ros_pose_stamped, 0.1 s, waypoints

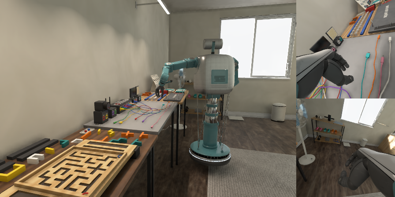R 541 -235 188, 33 27 -91, 64 -77 0, 9, tips 18 30 106, 18 64 108, 6 43 74. L -209 624 121, 6 -13 -99, -83 -56 2, 28, tips 15 -25 125, 21 -68 125, 4 -68 125. Base. Camera -2094 899 436, 98 -8 -18, -8 -100 0
right_pose: {position: {x: 0.5412, y: -0.2349, z: 0.1879}, orientation: {x: -0.917, y: -0.335, z: -0.205, w: 0.073}}
right_gripper: {position: 0.0090}
right_thumb: {thumb_x: 0.0176, thumb_y: 0.0299, thumb_z: 0.1061}
right_index: {index_x: 0.0175, index_y: 0.0643, index_z: 0.1081}
right_middle: {middle_x: 0.0063, middle_y: 0.0435, middle_z: 0.0743}
left_pose: {position: {x: -0.2091, y: 0.6241, z: 0.1206}, orientation: {x: 0.881, y: -0.469, z: 0.055, w: 0.042}}
left_gripper: {position: 0.0279}
left_thumb: {thumb_x: 0.0150, thumb_y: -0.0253, thumb_z: 0.1245}
left_index: {index_x: 0.0210, index_y: -0.0682, index_z: 0.1251}
left_middle: {middle_x: 0.0038, middle_y: -0.0683, middle_z: 0.1251}
base: {forward: 0.0000, left: 0.0000, turn_left: 0.000}

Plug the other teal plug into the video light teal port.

right_pose: {position: {x: 0.5414, y: -0.2344, z: 0.1875}, orientation: {x: -0.917, y: -0.332, z: -0.206, w: 0.074}}
right_thumb: {thumb_x: 0.0177, thumb_y: 0.0296, thumb_z: 0.1062}
right_index: {index_x: 0.0174, index_y: 0.0650, index_z: 0.1082}
right_middle: {middle_x: 0.0062, middle_y: 0.0434, middle_z: 0.0737}
left_pose: {position: {x: -0.1700, y: 0.6109, z: 0.0906}, orientation: {x: 0.940, y: -0.335, z: 0.061, w: 0.037}}
left_gripper: {position: 0.0274}
left_thumb: {thumb_x: 0.0152, thumb_y: -0.0255, thumb_z: 0.1245}
left_index: {index_x: 0.0210, index_y: -0.0683, index_z: 0.1251}
left_middle: {middle_x: 0.0038, middle_y: -0.0684, middle_z: 0.1250}
base: {forward: -0.0001, left: -0.0005, turn_left: -0.001}
